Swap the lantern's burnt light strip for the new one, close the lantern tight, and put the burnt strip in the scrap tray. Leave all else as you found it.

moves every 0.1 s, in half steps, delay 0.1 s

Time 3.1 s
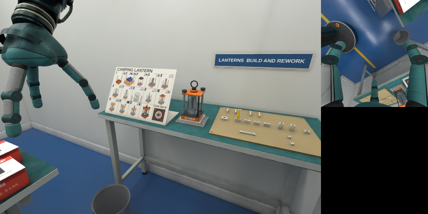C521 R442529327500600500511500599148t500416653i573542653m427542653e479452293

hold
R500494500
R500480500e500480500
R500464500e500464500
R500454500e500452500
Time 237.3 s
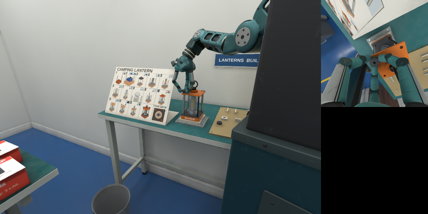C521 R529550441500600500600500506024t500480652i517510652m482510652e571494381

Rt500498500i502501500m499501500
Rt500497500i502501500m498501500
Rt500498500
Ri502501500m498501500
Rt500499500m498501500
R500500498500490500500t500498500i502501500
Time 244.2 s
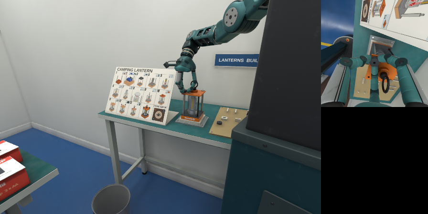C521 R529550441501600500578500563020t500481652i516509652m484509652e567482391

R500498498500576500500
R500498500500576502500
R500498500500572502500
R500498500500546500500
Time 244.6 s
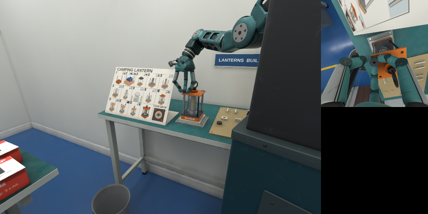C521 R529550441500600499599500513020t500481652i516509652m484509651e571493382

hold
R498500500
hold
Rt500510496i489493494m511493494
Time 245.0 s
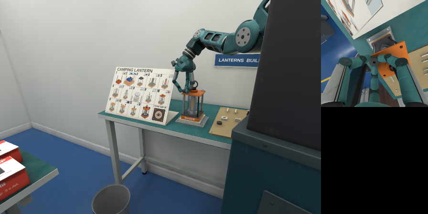C521 R529550441500600500600500506020t500481652i516509652m485509651e571494381

Rt500503498i496497498m504498498
R500502500t500499500i501500500m499500500
R500500500t500499500
R500498500t500498500i501501500m499501500
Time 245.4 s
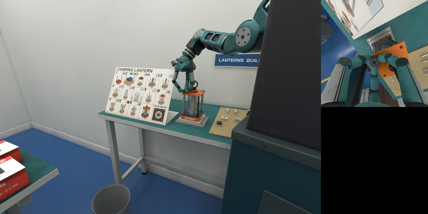C521 R529550441500600500600500506024t500479652i517510652m483510652e571494381

R500488498500502500500t500498500i502501500m499501500
R501478494t500497500i503502500m498501500
R504470476t500498500i502501500
R508470455500498500500t500498500i502501500m497502500
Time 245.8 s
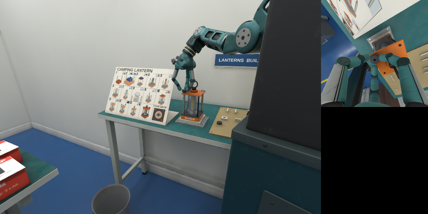C521 R530545439500600500600500505029t500476652i520511652m481511652e572496379

R516480432500494500500i502501500
R528494420
R555510432500510500500t500499500m498501500
R579522455498528500500
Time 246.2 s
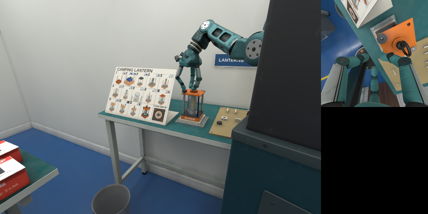C521 R536544424500600501600500505033t500475652i521512652m479512652e577505366

R593532470498536500500t500499501
R597536479500538500500
R593540488500538498500i501500500
R586546497498536498500
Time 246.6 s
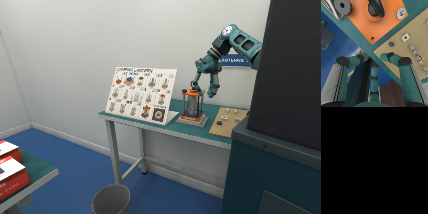C521 R556551419499600500597501477035t500474653i522513652m478513652e587511353

R572558517500532498500
R561570535500528498500
R548582539500522500500
R535586535500516500500
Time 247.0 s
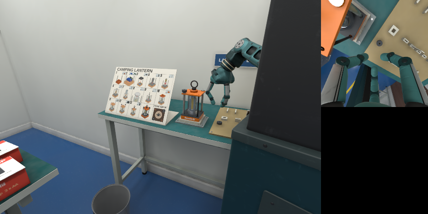C521 R570566425500600499590500457035t500474653i522513652m478513652e591512352

R519576522502510498500
R505560509
R500538500
R498516498
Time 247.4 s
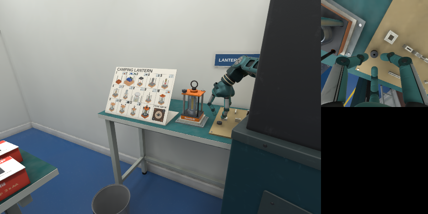C521 R572579427500600500588500453035t500474653i522513652m478513652e591511354

R500504500
hold
hold
hold
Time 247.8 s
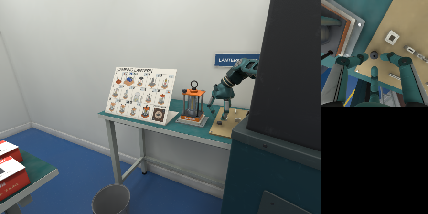C521 R572580427500600500588500453035t500474653i522513652m478513652e591511354

R498514500
R498528498
R498534500
R500534500
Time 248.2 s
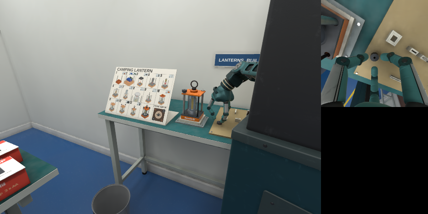C521 R572585427500600500588500453035t500474653i522513652m478513652e591511355

R500524500
R500512500
R500504500
hold
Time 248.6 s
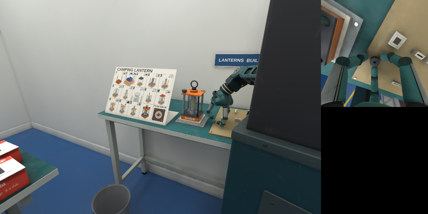C521 R572588427500600500588500453035t500474653i522513652m478513652e591511356

hold
hold
hold
R500502500
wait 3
Rt500506500i496498501m504498501
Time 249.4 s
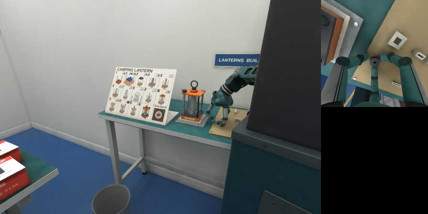C521 R572588427500600500588500453035t500474653i522513652m478513652e591511356

Rt500512500i491495501m509495501
Rt500512500i490494500m510494500
Rt500506499i494497499m505497499
Rt500503498i495497497m505497497
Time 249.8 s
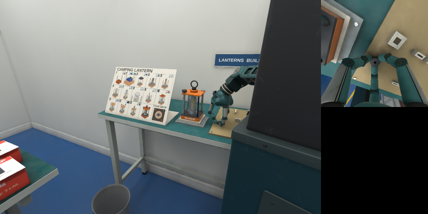C521 R572588427500600501588500453022t500483654i517510654m483510654e591511356

Rt500507496i490494494m510494494
Rt500511494i485491492m515492492
Rt500512494i485491492
R500496498
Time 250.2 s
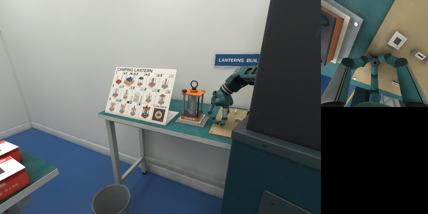C521 R572588427500600500588500453020t500484652i516510653m483510653e591511356

R500486498t500510495
R500466500
R500444502
R500426502
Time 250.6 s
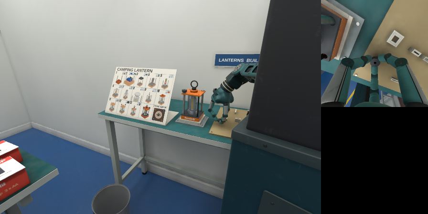C521 R572581427500600501588500453020t500484652i516509653m483510653e591511354

R500412502
R501404504498498500500
R504402513498496500500
R504404521498494500500
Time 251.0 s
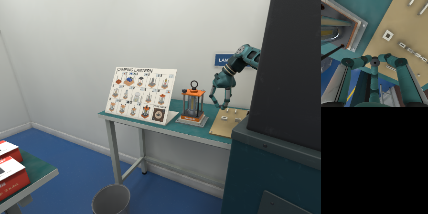C521 R572561428500600501589500455020t500484652i516509653m483510653e591511355

R501410529498490500500
R489424537500482500500
R468444543500474500500
R449464550498470500500
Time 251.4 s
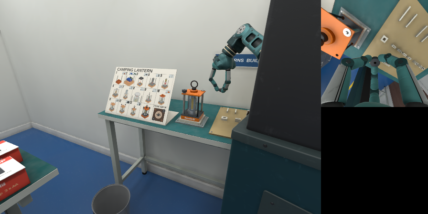C521 R570545436500600500594500466020t500484652i516509653m483510653e590506366

R433478555498466500500
R434486551500470502500
R444490541502476502500
R463494528502484500500
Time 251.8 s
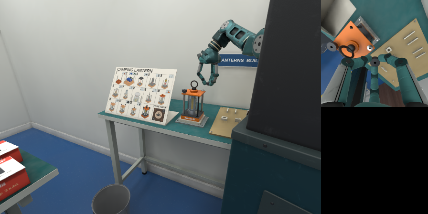C521 R556542446500600500599500487020t500484652i516509653m483510653e584497380

R481496513500490500500
R495498503
hold
R500500500
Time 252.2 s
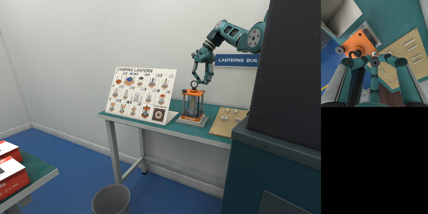C521 R554541448500600500600500492020t500484652i516509653m483510653e583495383

hold
hold
R500514500
R500526500
R500530500
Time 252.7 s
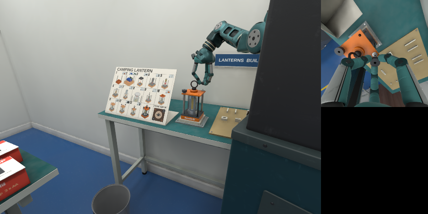C521 R554544448500600499600500492020t500484652i516509653m483510653e583495383

R500524500
R500518500
R500512500502500500500
R500508500
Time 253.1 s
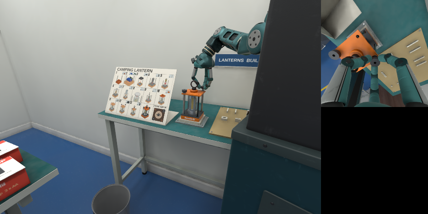C521 R554548448500600500600500492020t500484652i516509653m483510653e583496382

R500504500
R500502500
hold
hold
hold
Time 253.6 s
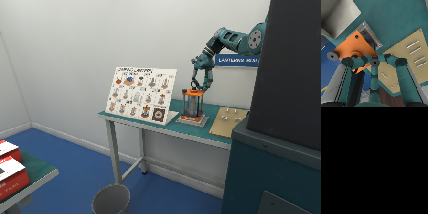C521 R554549448500600500600500492020t500484652i516509653m483510653e583496382

R500502500500536500500
R500502500500572500500
R500502500500584500500
R500502500500586500500
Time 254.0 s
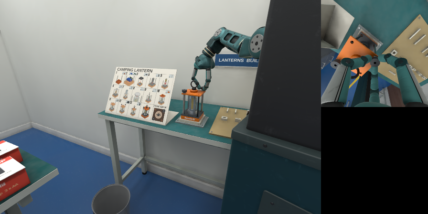C521 R554549449500600500588500452020t500483652i516509653m483510653e583500376

R500502498500586500500
R498502498500580500500
R498500500502550500500
R498500500502520500500
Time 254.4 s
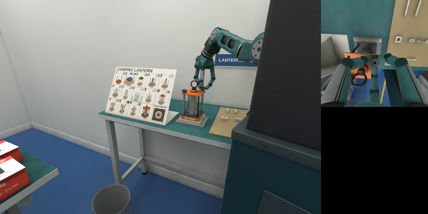C521 R554549449500600500552500414020t500483652i516509653m483510652e581503371

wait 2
R498502500t500508497i489494495m511494495
Rt500503499i496498498m504498498
R498494498t500499500i501500500m499500500
R500484498t500499500m499501500
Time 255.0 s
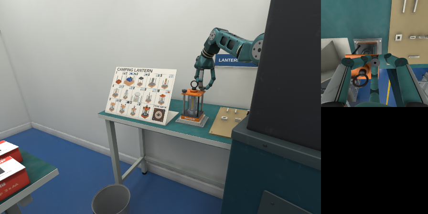C521 R554549449500600501550501413021t500483653i517510653m483510653e581503371

R502476500t500498500i501501500m498501500
R502474500t500498500i501501500m498501500
R502484498t500496500i502501500m497501500
hold
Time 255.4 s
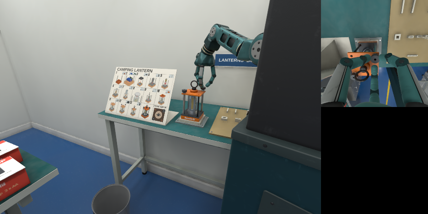C521 R554544448500600501550501414026t500480653i519511653m481511653e580503371

hold
Rt500499500
R500500500498494500500t500504500i496498500m503498500
R500500500498464500500t500506500i495497500m505497500
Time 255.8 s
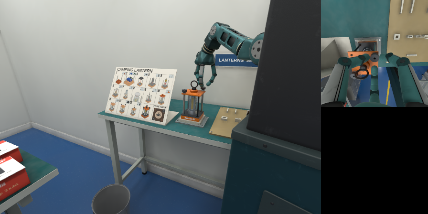C521 R554544448500600500551500414030t500477653i520512653m480512653e580503372

R502500500500432500500
R502500502500416500500t500503499i496498498m503498499
R500500502500412500500t500501500i499499499m502499500
R500500500500412500500
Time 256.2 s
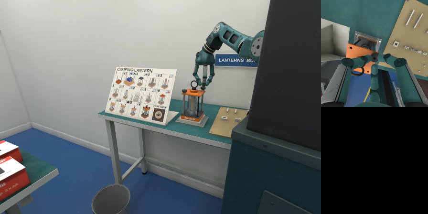C521 R554544448501600500586499448018t500483652i515508652m484509652e582499377

R500500500500418502500
R500500502500448502500
R500502502500480500500
hold
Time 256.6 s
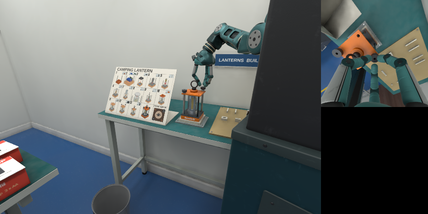C521 R554544449500600500600500494017t500483653i514508652m485509653e583495383

R502502498
hold
hold
R500512500500516500500
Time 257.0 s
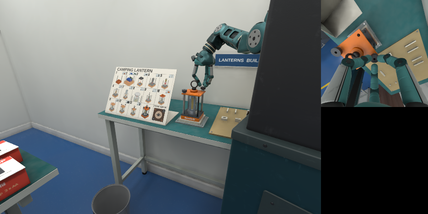C521 R554544448500600500600500494017t500483653i515508652m485509653e583495383

R500522500500538500500
R500518498500570500500
R500512498500596500500
R498512498500610500500
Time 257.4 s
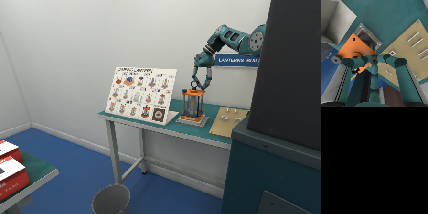C521 R554546448500600500591500458017t500483653i515508652m485508652e583500376

R498510500500602500500
R498500500500550500500
R498492500500490498500
R500494500500438498500
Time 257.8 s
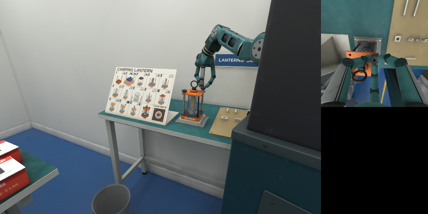C521 R554546448500600500558500419018t500483653i515509652m485508653e581503372

R500496500500404500500
R502498500500390500500
R502498502500398500500
R500508502500450502500
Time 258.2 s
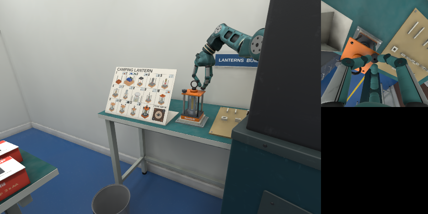C521 R554545448501600500597499474017t500483653i515509652m485509653e583497381

R500516502500512502500
R500514500500566500500
R500512498500598498500
R500512498500610500500
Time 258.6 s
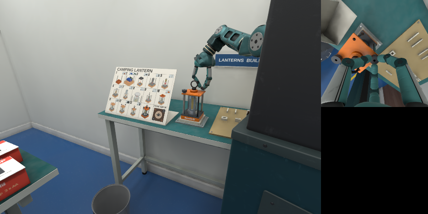C521 R554546448500600500591500458017t500483653i515509652m485508652e583500376

R500510500500602500500
R500500500500552500500
R500492500500492500500i499499500
R500492500500440498500
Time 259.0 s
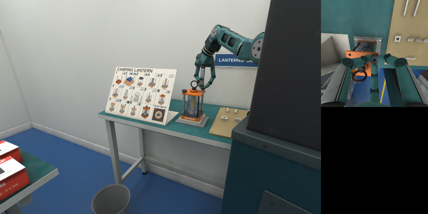C521 R554546448500600499559500419018t500483653i515509652m485509653e581502372

R500496500502406498500t500500499
R502498502502390500500
R502500502500398502500
R500508502500450502500
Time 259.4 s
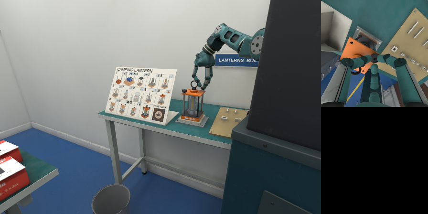C521 R554545448501600500597499474017t500483652i514508652m485509653e583497381

R500516502500512500500
R500514500500564500500t500500501
R500512498500598500500
R500512498500612500500i501501501
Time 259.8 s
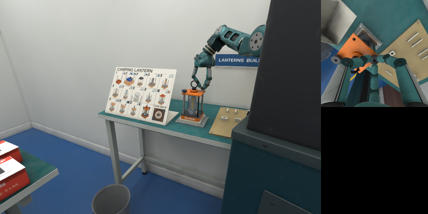C521 R554546448500600500591500459017t500483652i514508652m485509652e583500376

R498510500500604500500
R498502500500550500500
R498494500500498500500
R500492500500484500500t500501500
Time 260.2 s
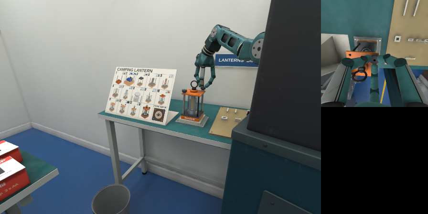C521 R554546448500600500559500419018t500483653i515508652m485509653e581502372

hold
hold
hold
Rt500499500
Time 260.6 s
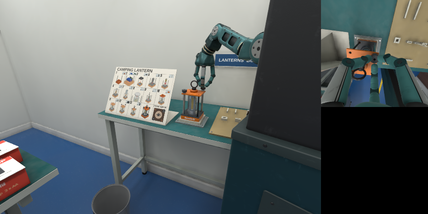C521 R554545448500600499563500422017t500484653i515509653m485509653e581502373

R500500502502494500500
R500500500500454500500
R502502500500412498500
R502500502500392500500
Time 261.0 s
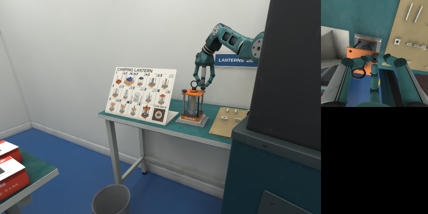C521 R554545448500600500579500439018t500483653i515509653m485509653e582500376

R500502502500400502500
R500508502500450502500
R500516500500512500500
R500514498500564500500
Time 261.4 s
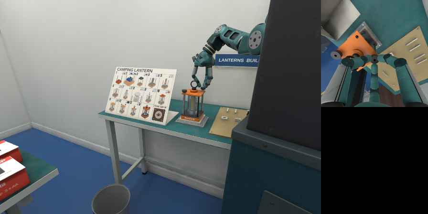C521 R554546449500600500599500485018t500483653i515509653m485509652e583497381

R500514498500596500500
R500512500500610500500
R498510502500604500500t500501499
R498502502500552500500t500502499i499500499
